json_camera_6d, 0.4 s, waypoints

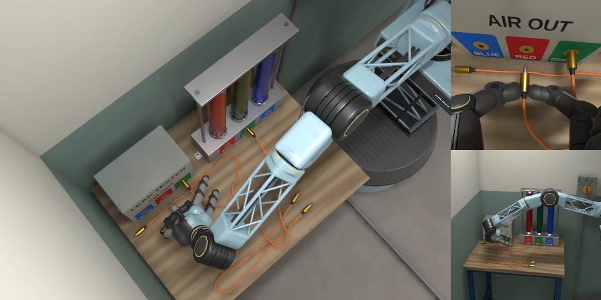R -144 187 1402, -42 -24 88, 75 -64 19, 7, tips 0 -17 159, 30 126 156, 0 12 160, -30 125 157. Base. Camera 1448, 0 -29 -96
{"arm": {"position": [-0.144, 0.187, 1.402], "rotation": [-0.514, -0.733, -0.446, 0.747, -0.638, 0.188], "gripper": 0.007, "thumb": [0.000, -0.017, 0.159], "index": [0.030, 0.126, 0.156], "middle": [0.000, 0.012, 0.160], "ring": [-0.030, 0.125, 0.157]}, "base": [0.000, 0.000, 0.000]}

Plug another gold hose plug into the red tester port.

{"arm": {"position": [-0.151, 0.181, 1.407], "rotation": [-0.499, -0.752, -0.430, 0.770, -0.613, 0.179], "gripper": 0.000, "thumb": [0.000, 0.006, 0.142], "index": [0.030, 0.126, 0.156], "middle": [0.000, -0.021, 0.133], "ring": [-0.030, 0.127, 0.156]}, "base": [0.000, 0.000, 0.000]}
